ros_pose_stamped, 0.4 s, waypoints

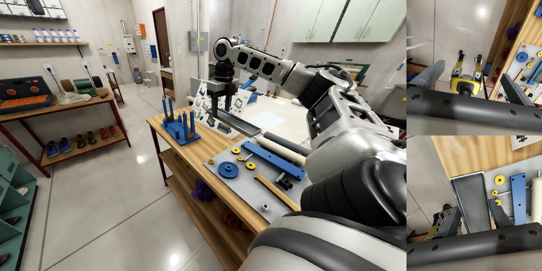R 440 -428 266, 0 0 -100, -6 -100 0, 56. L 402 15 532, 0 0 -100, 0 -100 0, 110. Base. Head -40 34. Camera 106 -57 491, 63 -53 -56, -64 -77 0
right_pose: {position: {x: 0.4397, y: -0.4277, z: 0.2659}, orientation: {x: 0.999, y: -0.032, z: 0.001, w: 0.000}}
right_gripper: {position: 0.0556}
left_pose: {position: {x: 0.4020, y: 0.0154, z: 0.5318}, orientation: {x: 1.000, y: 0.000, z: 0.002, w: 0.000}}
left_gripper: {position: 0.1100}
base: {forward: 0.0000, left: 0.0000, turn_left: 0.000}
head: {pan: -0.698, tilt: 0.599}

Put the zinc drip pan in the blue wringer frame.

right_pose: {position: {x: 0.4398, y: -0.4283, z: 0.2656}, orientation: {x: 0.999, y: -0.032, z: -0.002, w: 0.000}}
right_gripper: {position: 0.0518}
left_pose: {position: {x: 0.4034, y: 0.0155, z: 0.5313}, orientation: {x: 1.000, y: 0.000, z: 0.001, w: 0.001}}
base: {forward: 0.0950, left: 0.0000, turn_left: 0.000}
